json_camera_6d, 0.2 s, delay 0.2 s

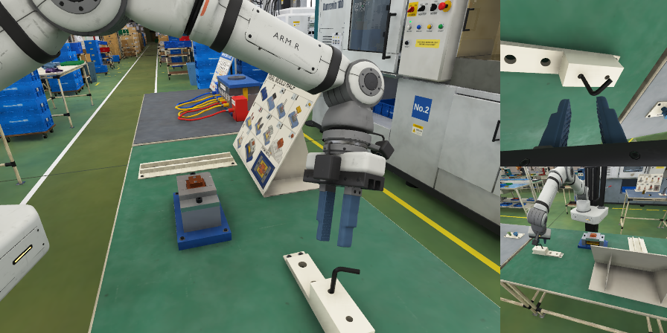R 123 101 455, -15 99 -7, 58 3 -82, 28. Base. Camera 405, -4 -91 -40
{"arm": {"position": [0.123, 0.101, 0.455], "rotation": [0.804, 0.157, 0.574, 0.577, 0.030, -0.816], "gripper": 0.028}, "base": [0.000, 0.000, 0.000]}

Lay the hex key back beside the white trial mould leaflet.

{"arm": {"position": [0.128, 0.108, 0.471], "rotation": [0.460, 0.454, 0.763, 0.865, -0.037, -0.500], "gripper": 0.028}, "base": [0.000, 0.000, 0.000]}
